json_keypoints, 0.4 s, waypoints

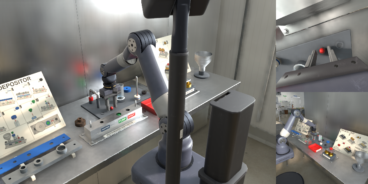R 545 -26 929, 0 -1 -100, 1 100 -1, 38. Base. Camera -495 692 1647, 67 -59 -45, -67 -74 -2
{"arm": {"points": [544.9, -25.7, 1048.9, 544.2, -55.4, 929.1, 544.8, 2.5, 928.7]}, "base": [0.0, 0.0, 0.000]}

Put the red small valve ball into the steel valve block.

{"arm": {"points": [545.3, -25.2, 1048.5, 544.6, -40.5, 928.6, 544.9, -11.6, 928.4]}, "base": [0.1, 0.0, -0.001]}
